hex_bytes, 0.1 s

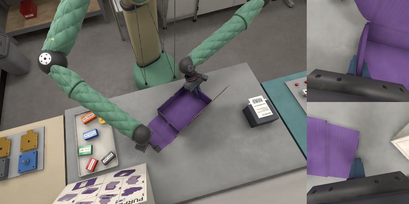R -114 940 175, -1 100 0, -39 -1 -92, 0. L 195 923 453, 38 83 -41, -74 0 -68, 9. Base. Camera 1802, -7 91 41, 100 8 0

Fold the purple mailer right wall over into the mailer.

8007FC7DA800800800FFF7FF804800800800800F40800800800
